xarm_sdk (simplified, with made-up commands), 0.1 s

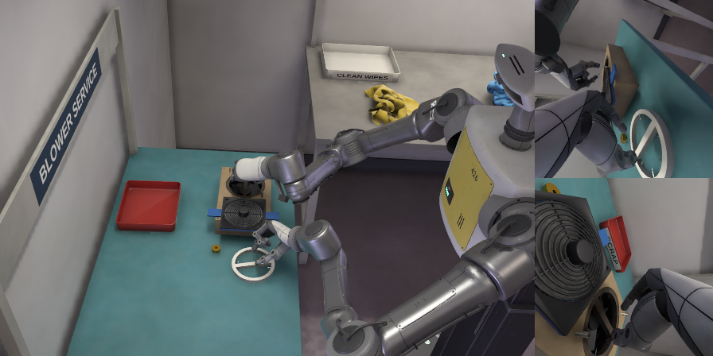R 640 -288 98, 3 -66 -75, 100 0 4, 19, tips 15 26 134, 17 76 135, 7 47 80, -11 44 71. L 597 -32 51, 65 12 -75, -22 97 -4, 19, tips 14 -26 134, 17 -76 135, 7 -47 80, -11 -44 71. Base. Camera 637 936 1162, -4 -76 -65, -100 0 6
right.set_servo_cartesian([640.2, -287.8, 98.1, 177.1, 41.0, 87.9])
right.set_gripper_position(156)
right.move_thumb(14.6, 26.1, 134.0)
right.move_index(16.5, 75.6, 135.4)
right.move_middle(7.1, 47.0, 79.5)
right.move_ring(-10.6, 43.6, 71.0)
left.set_servo_cartesian([597.0, -32.0, 51.1, -177.2, 41.7, -165.3])
left.set_gripper_position(159)
left.move_thumb(14.5, -25.6, 134.1)
left.move_index(16.6, -75.5, 135.4)
left.move_middle(7.0, -47.0, 80.0)
left.move_ring(-10.7, -43.8, 71.5)
base.move(0.0, 0.0, 0.0)

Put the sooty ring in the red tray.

right.set_servo_cartesian([640.4, -291.7, 83.0, 177.2, 41.0, 87.5])
right.set_gripper_position(105)
right.move_thumb(15.5, 29.6, 134.0)
right.move_index(16.7, 71.1, 135.4)
right.move_middle(7.0, 47.1, 79.7)
right.move_ring(-10.6, 43.8, 70.7)
left.set_servo_cartesian([600.1, -30.3, 36.2, -177.2, 41.6, -165.9])
left.set_gripper_position(105)
left.move_thumb(15.4, -30.1, 134.1)
left.move_index(16.6, -71.0, 135.4)
left.move_middle(6.9, -47.1, 80.2)
left.move_ring(-10.7, -43.8, 71.6)
base.move(0.1, -0.1, 0.0)
